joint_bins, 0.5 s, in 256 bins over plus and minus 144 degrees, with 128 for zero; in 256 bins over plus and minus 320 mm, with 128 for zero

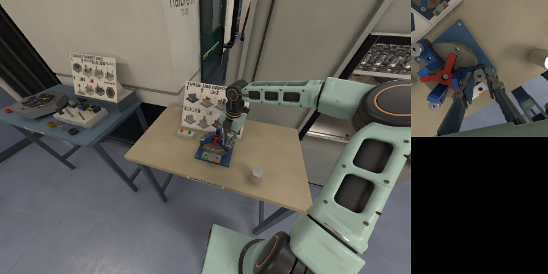R joints 29 55 79 104 123 -72 88, 467 186 133, 0 1 -100, -36 -93 0, 26. Torso joints 373. Base. Head 17 47. Camera -4 159 659, 66 20 -73, 30 -95 0

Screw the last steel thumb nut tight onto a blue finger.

125 121 120 128 135 134 169 1 128 128 128 128 128 128
